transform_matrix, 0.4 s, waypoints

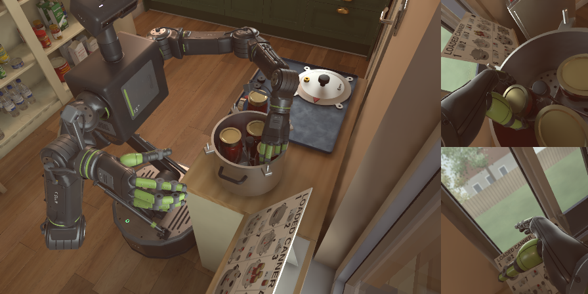R 477 -342 412, 69 68 -25, 72 -66 20, 96, tips 15 -12 123, 21 106 124, 4 106 125, -13 107 122, -28 104 102. L 559 -1 131, 1 0 -100, -17 98 0, 84, tips 15 3 125, 24 -97 126, 6 -96 126, -10 -40 66, -21 -39 59. Base. Camera 737 -608 898, -32 56 -77, 89 45 -4
right matrix: 0.027 0.722 0.692 0.477 0.317 -0.662 0.679 -0.342 0.948 0.201 -0.246 0.412; gripper: 0.096; thumb: 0.015 -0.012 0.123; index: 0.021 0.106 0.124; middle: 0.004 0.106 0.125; ring: -0.013 0.107 0.122; little: -0.028 0.104 0.102
left matrix: -0.985 -0.173 0.012 0.559 -0.173 0.985 -0.001 -0.001 -0.011 -0.003 -1.000 0.131; gripper: 0.084; thumb: 0.015 0.003 0.125; index: 0.024 -0.097 0.126; middle: 0.006 -0.096 0.126; ring: -0.010 -0.040 0.066; little: -0.021 -0.039 0.059
base: 0.000 0.000 0.000

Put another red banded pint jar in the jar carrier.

right matrix: 0.027 0.722 0.692 0.477 0.316 -0.662 0.679 -0.342 0.948 0.201 -0.246 0.411
left matrix: -0.979 -0.203 0.012 0.543 -0.203 0.979 -0.001 0.030 -0.012 -0.003 -1.000 0.181; gripper: 0.085; thumb: 0.014 0.003 0.125; middle: 0.006 -0.097 0.125; ring: -0.010 -0.040 0.065; little: -0.022 -0.039 0.060
